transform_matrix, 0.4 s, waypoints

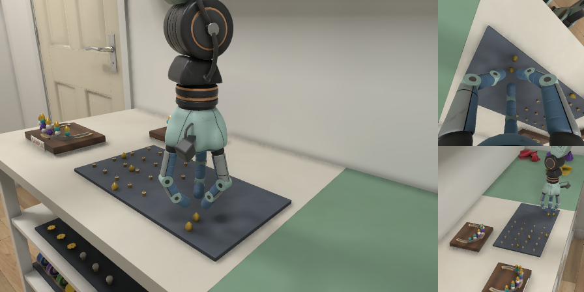R 369 -114 55, 1 0 -100, -9 100 0, 22, tips 0 -19 146, 17 9 146, -17 10 147. Base. Camera 57 -415 303, 72 60 -35, 65 -76 4
matrix: -0.996 -0.093 0.010 0.369 -0.093 0.996 0.001 -0.114 -0.010 0.001 -1.000 0.055; gripper: 0.022; thumb: 0.000 -0.019 0.146; index: 0.017 0.009 0.146; middle: -0.017 0.010 0.147
base: 0.000 0.000 0.000

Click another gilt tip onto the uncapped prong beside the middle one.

matrix: -0.996 -0.094 0.010 0.370 -0.094 0.996 0.001 -0.112 -0.010 0.000 -1.000 0.040; gripper: 0.023; middle: -0.016 0.009 0.146
